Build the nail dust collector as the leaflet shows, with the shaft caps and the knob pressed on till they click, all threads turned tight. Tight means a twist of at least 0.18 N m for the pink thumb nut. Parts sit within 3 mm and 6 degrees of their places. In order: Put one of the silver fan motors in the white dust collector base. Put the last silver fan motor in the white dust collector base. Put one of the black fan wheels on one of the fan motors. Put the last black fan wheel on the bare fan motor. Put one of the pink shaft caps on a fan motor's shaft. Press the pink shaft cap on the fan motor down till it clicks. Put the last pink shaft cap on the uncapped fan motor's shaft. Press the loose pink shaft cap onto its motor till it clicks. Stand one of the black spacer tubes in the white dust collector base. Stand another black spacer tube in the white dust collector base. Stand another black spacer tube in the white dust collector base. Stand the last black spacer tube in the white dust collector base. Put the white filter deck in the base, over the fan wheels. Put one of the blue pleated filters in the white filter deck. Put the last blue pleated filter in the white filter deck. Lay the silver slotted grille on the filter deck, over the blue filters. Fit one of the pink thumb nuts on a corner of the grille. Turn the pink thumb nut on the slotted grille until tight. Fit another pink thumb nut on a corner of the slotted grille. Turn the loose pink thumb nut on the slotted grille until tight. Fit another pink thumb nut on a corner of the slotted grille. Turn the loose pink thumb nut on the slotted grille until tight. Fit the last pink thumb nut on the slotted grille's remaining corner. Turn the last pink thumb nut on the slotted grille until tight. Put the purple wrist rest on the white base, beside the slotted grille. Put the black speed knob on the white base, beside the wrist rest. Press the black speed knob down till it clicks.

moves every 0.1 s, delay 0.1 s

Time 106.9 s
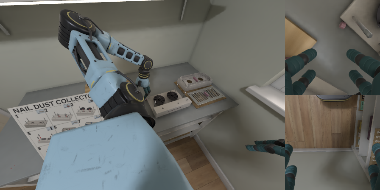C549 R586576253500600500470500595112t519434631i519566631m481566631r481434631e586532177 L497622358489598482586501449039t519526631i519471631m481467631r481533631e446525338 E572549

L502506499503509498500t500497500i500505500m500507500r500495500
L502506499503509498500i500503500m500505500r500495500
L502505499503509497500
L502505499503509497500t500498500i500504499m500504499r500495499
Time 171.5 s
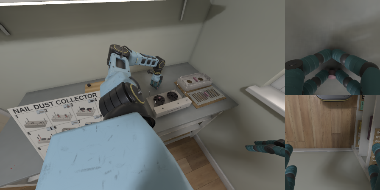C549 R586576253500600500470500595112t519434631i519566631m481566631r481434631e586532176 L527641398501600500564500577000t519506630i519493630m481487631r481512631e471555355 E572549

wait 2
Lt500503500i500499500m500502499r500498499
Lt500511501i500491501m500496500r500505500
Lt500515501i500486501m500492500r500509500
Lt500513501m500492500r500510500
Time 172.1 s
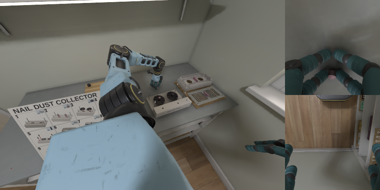C549 R586576253500600500470500595112t519434631i519566631m481566631r481434631e586532176 L527641398501600500564500577006t519511631i519489631m481485631r481514631e471555356 E572549

Lt500510500i500489500
Lt500506500i500492500r500503500
Lr500501500
L500497499i500496500
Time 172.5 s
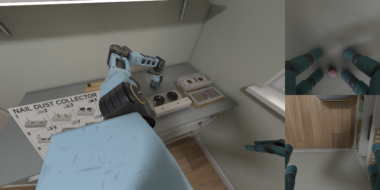C549 R586576253500600500470500595112t519434631i519566631m481566631r481434631e586532177 L527641398501600500564500577030t519523631i519477631m481478631r481522631e471555356 E572549

L499486498
L499473499t500499500i500501500
L495463503t500498500i500503500
L491460508
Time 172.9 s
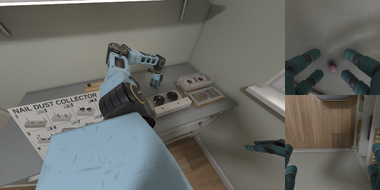C549 R586576252500600500470500595112t519434631i519566631m481566631r481434631e586532176 L527636398501600500564500577032t519524631i519475631m481478631r481522631e470553355 E572549

L491462508
L494469505
L502481497
L507495491
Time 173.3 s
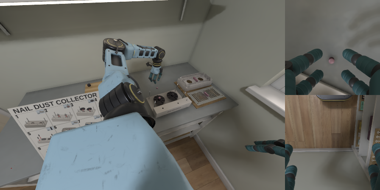C549 R586576253500600500470500595112t519434631i519566631m481566631r481434631e586532176 L525625401501600500564499577028t519522631i519478631m481478631r481522631e467548354 E572549

L507512490
L505524492
L502527495
L500523497
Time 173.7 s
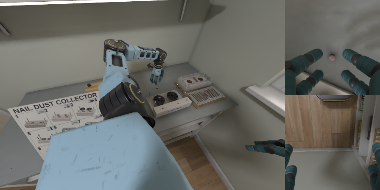C549 R586576253500600500470500595112t519434631i519566631m481566631r481434631e586532177 L527629399501600500564500577028t519522631i519478631m481478631r481522631e468549355 E572549

L499514499
hold
hold
hold
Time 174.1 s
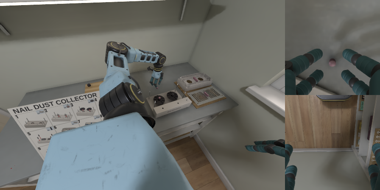C549 R586576252500600500470500595112t519434631i519566631m481566631r481434631e586532176 L527634398501600500564500577028t519522631i519478631m481478631r481522631e469552355 E572549

hold
Lt500502501i500498501m500498501r500502501
Lt500513503i500487503m500487503r500513503
Lt500528503i500472503m500472503r500528503
Lt500534500i500463500m500462500r500538500
Lt500531497i500466497m500466497r500534497
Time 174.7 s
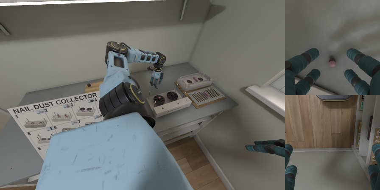C549 R586576253500600500470500595112t519434631i519566631m481566631r481434631e586532176 L527634398501600500564500577049t519534634i519468634m481468634r481532634e469552355 E572549

Lt500520496
hold
Lt500504499
L499499498
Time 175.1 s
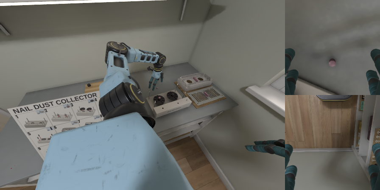C549 R586576253500600500470500595112t519434631i519566631m481566631r481434631e586532176 L527634398501600500564500577112t519565631i519436631m481436631r481564632e469552355 E572549

L500499498t500488500i500512500m500512500r500488500
L501499498500499500500r500488500
L502499497499499499500t500489500i500512500m500512500r500489500
L502500497t500489499i500511499m500510499r500490499
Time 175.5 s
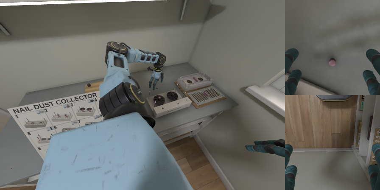C549 R586576253500600500470500595112t519434631i519566631m481566631r481434631e586532176 L527634398501600500564500577094t519555631i519444631m481444632r481556632e469552355 E572549

L502500497499498499500t500488497i500511498m500511499r500489499
L502500497499498499500t500488493i500512493m500511494r500489495
L502499497499498498500t500485485i500514487m500513488r500488488
L502499497499498498500t500485484i500516483m500517483r500483483
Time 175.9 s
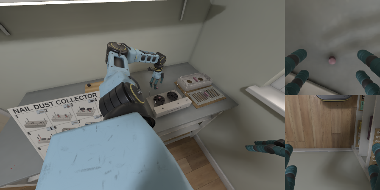C549 R586576253500600500470500595112t519434631i519566631m481566631r481434631e586532176 L528634398502600498562500578068t519541627i519457628m481456629r481544629e469552355 E572549

L502499497499498498500t500487486i500514485m500514484r500485484
L502499496499498498500t500491491i500510489m500511488r500489488
L502500496499498498500t500492495i500509493m500508492r500492492
L502500496499497498500t500492498i500508497m500508496r500492496
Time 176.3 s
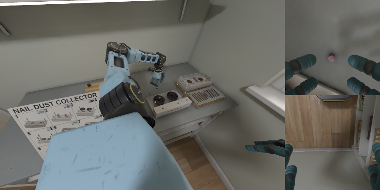C549 R586576253500600500470500595112t519434631i519566631m481566631r481434631e586532176 L529634397505600497560500580037t519526611i519473612m481472612r481528612e469552355 E572549

L503501496498497498500t500497499i500502498m500505498r500492498
L503501496498497498500t500497500i500505499m500504499r500497499
L503501496498497498500t500499499i500502499r500498499
L503501496499497497500t500497499i500505498m500504498r500497498
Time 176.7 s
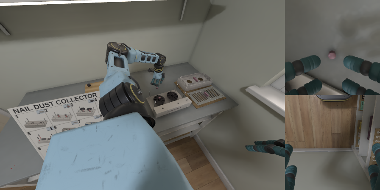C549 R586576253500600500470500595112t519434631i519566631m481566631r481434631e586532176 L531635396507600495558500582026t519520609i519478609m481478609r481521610e469552355 E572549

L502502496499497497500t500499499i500501499m500502499
L502502496499497498500t500497499i500504498m500504498r500495498
L502503497499497498500t500500501i500500501m500500501r500500501
L501503497499497498500t500501501m500500501r500501501
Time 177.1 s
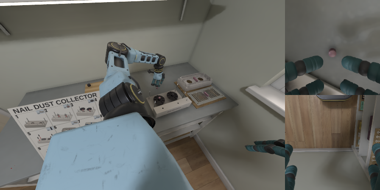C549 R586576253500600500470500595112t519434631i519566631m481566631r481434631e586532176 L532636395510599494555500584020t519518608i519482608m481481608r481517608e469552355 E572549

L501503498499498498500
L500502498499498498500
L500502498499498498500
L500502498499498498500
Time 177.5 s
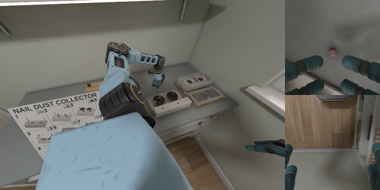C549 R586576253500600500470500595112t519434631i519566631m481566631r481434631e586532176 L532637395512599493552500585022t519519609i519481609m481481609r481519609e469553355 E572549

L499502498
L499502498499498499500
L499502499
L500502499499498498500
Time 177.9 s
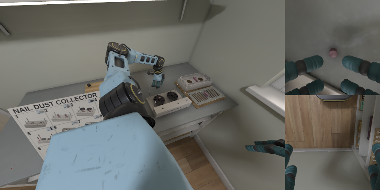C549 R586576253500600500470500595112t519434631i519566631m481566631r481434631e586532176 L532638394513599492551500586022t519519609i519481609m481481609r481519609e469553355 E572549

L500502499
L499502499
L499501499
L499501498
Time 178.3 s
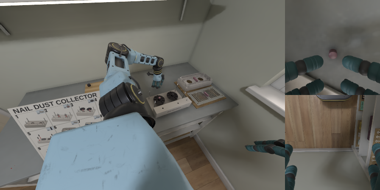C549 R586576253500600500470500595112t519434631i519566631m481566631r481434631e586532176 L532639394515598492549500587022t519519609i519481609m481481609r481519609e469553355 E572549

hold
hold
L500500499
hold
hold
